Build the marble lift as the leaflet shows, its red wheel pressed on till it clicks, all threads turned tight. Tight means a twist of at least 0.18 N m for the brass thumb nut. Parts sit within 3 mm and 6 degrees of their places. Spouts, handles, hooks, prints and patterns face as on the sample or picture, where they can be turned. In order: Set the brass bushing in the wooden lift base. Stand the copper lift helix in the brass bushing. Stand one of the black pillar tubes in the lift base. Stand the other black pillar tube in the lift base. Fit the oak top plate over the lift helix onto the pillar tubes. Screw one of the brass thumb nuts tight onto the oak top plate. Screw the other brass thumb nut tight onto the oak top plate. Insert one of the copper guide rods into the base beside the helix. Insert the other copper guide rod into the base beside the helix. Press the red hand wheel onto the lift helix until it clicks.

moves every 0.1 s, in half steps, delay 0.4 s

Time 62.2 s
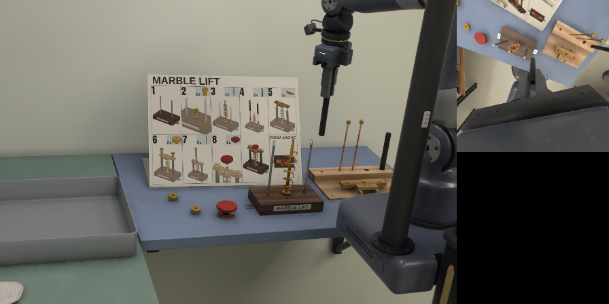C522 R567627658502600501556498583014e623539602

hold
R502502499500498500500
R502506499
R503510501
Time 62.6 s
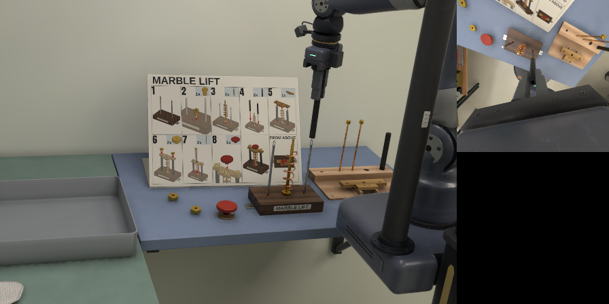C522 R565628657501600501556499583014e622539603

R501510502
R501510502
R502510499
R502508499
hold
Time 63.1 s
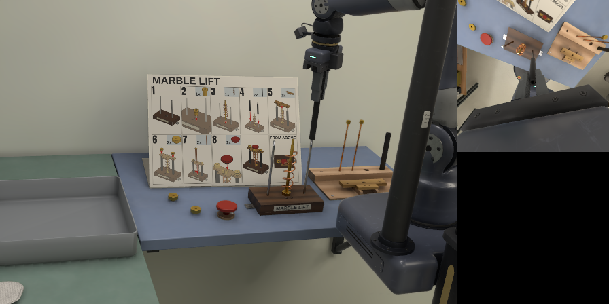C522 R565630657501600501555499583014e622539603

hold
hold
R503524501
R503552501
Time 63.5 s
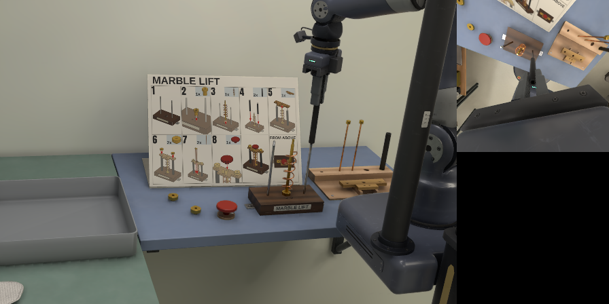C522 R565632657501600501555499583014e621539604

R503570501
R502576499
R502578499
R502578499
R503576501
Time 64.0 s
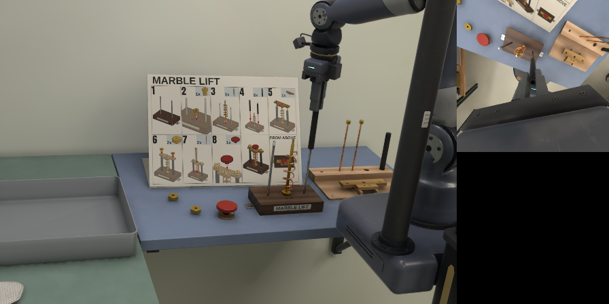C522 R565639657501600501555499583014e617539607

R503572501
R502556499
R502536499
R502516499
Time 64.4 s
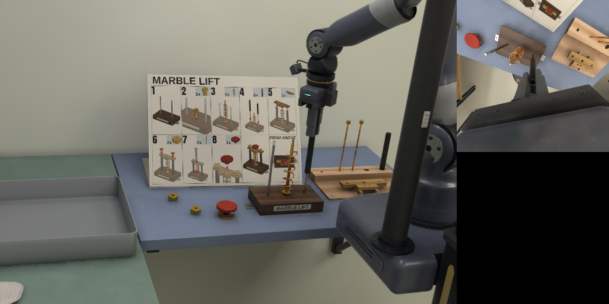C522 R564657657501600501555499583014e609542615

hold
hold
hold
hold
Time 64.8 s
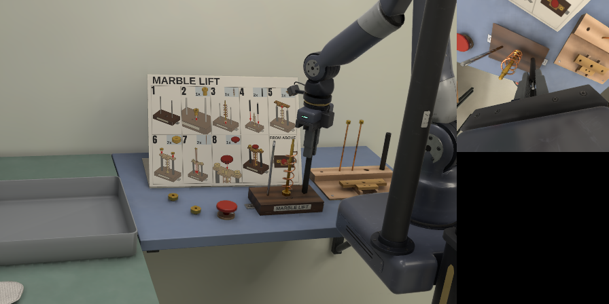C522 R564668657501600501555499583014e604544620

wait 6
R502500499500500500511
hold
hold
hold
hold
hold
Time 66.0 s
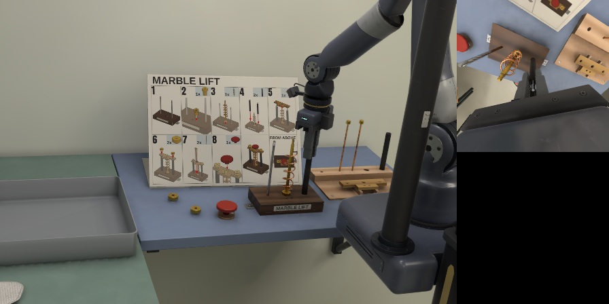C522 R564668657501600501555499583021e604544620

R503474501
R503448501500500500507
R503436501
R504440502
R517454513498504501500
R532470528498506501500
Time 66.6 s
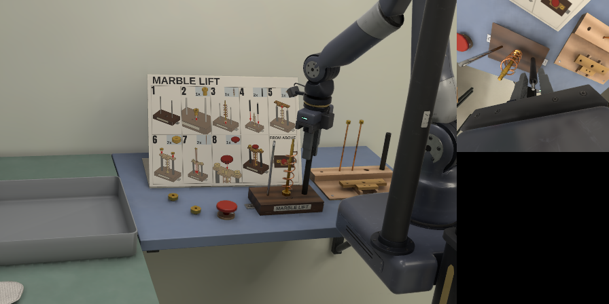C522 R564664657501600501555499583025e607542617

R552484547500508500500
R569492562500510500500
R580500568500512500500
R581504569502512499500
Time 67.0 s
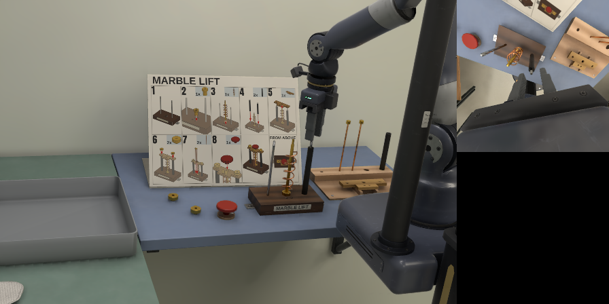C522 R567653659501600500557500582032e613541612

R578508569502512499500
R579508570502512499500
R579510570502512499500
R579512570502512499500
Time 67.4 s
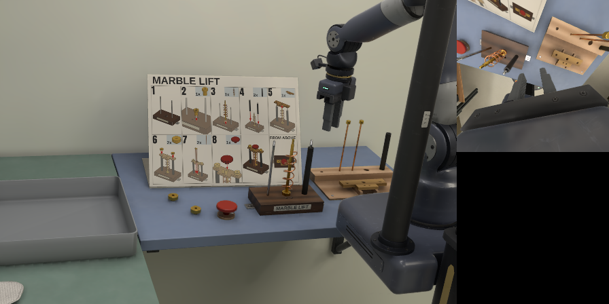C522 R584652674500600500564500577032e617541616

R578514569500512500500
R578516569500512500500
R581518569501514497500
R577520567501512497500
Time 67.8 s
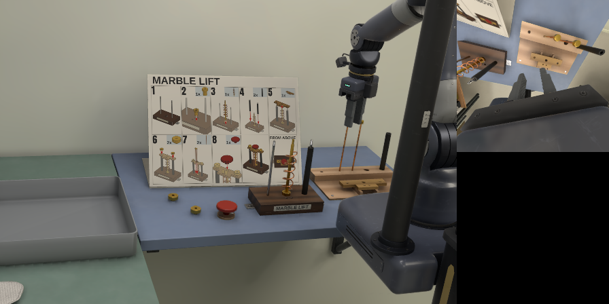C522 R601654688500600500570500571032e619542624

R570524564502512499500
R560530553502510499500
R541536536502508499500
R522538518
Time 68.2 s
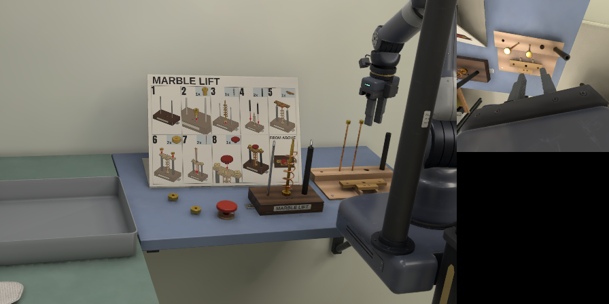C522 R616657701500600500576500565032e623547637

R507538505
R503538501500500500500
R501534497
R501530497
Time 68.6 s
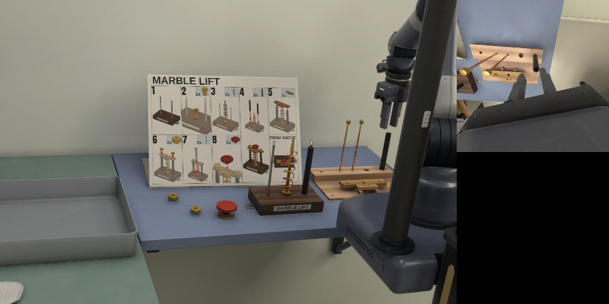C522 R627664711500600500580500560032e626552646

R500518500
hold
hold
hold
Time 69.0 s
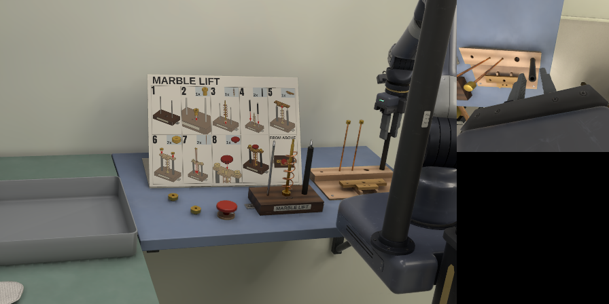C522 R628672711500600500580500560032e627555651

R501498497
R501498497500500500468
hold
hold
hold
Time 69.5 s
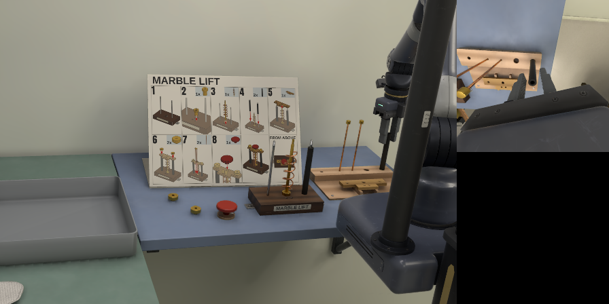C522 R628674712500600500580500560032e627555652

hold
hold
hold
hold
